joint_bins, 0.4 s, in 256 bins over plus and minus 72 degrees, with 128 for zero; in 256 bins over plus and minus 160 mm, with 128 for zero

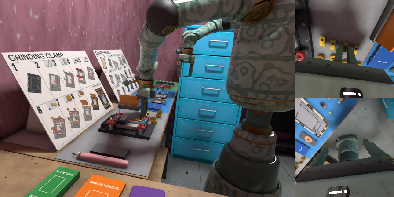R joints 99 14 -115 93 -109 78 -125, 446 -44 149, 0 0 -100, 0 -100 0, 110. L joints 61 68 -96 104 -133 69 58, 359 374 15, 0 0 -100, 54 -84 0, 14. Torso joints 388. Base. Camera -208 950 310, 67 -70 -27, -71 -70 7

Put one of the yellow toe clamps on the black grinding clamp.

128 128 128 128 128 128 128 255 128 128 128 129 128 128 127 18 128 128 128 128
